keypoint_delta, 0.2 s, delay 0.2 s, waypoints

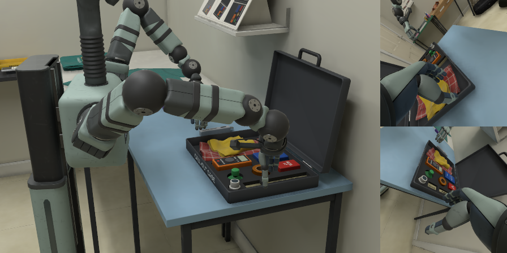R 179 547 1031, 0 100 1, 20 -1 98, 75, tips 13 -5 104, 17 83 105, 3 83 106, -11 84 102. L 4 588 1508, -5 100 -3, -31 1 95, 48, tips 12 -9 105, 18 -70 106, 3 -69 106, -10 -70 102. Base. Camera 1484, -1 37 93, 100 2 0

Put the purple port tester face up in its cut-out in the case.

R500500500500500501500500500t500500500i500500500m500500500r500500500 L475503595495499505497500496t500500500i500500500m500500500r500500500 B500500500
